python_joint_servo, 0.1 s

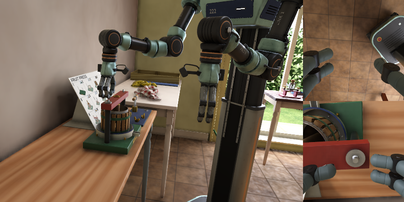R joints 26 -5 72 -5 -98 -44, 556 -202 998, 0 0 -100, 70 71 0, 42, tips 0 -31 130, 12 29 130, -12 29 131. L joints 7 -6 106 -6 -113 45, 445 212 1040, 0 0 -100, -68 -73 0, 56, tips 0 38 145, 12 -36 147, -12 -36 147. Torso joints 945. Base. Camera 945 626 1228, -58 -78 -25, -81 58 7
right.servo_j([0.447, -0.082, 1.265, -0.079, -1.705, -0.770])
right.gripper.move(0.042)
right.move_thumb(0.000, -0.031, 0.130)
right.move_index(0.012, 0.029, 0.130)
right.move_middle(-0.012, 0.029, 0.131)
left.servo_j([0.123, -0.100, 1.844, -0.110, -1.964, 0.792])
left.gripper.move(0.056)
left.move_thumb(0.000, 0.038, 0.145)
left.move_index(0.012, -0.036, 0.147)
left.move_middle(-0.012, -0.036, 0.147)
torso.move(0.945)
base.move(0.000, 0.000, 0.000)

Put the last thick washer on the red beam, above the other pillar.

right.servo_j([0.394, -0.064, 1.391, -0.063, -1.783, -0.793])
right.move_thumb(0.000, -0.030, 0.130)
left.servo_j([0.123, -0.101, 1.845, -0.111, -1.964, 0.792])
left.gripper.move(0.057)
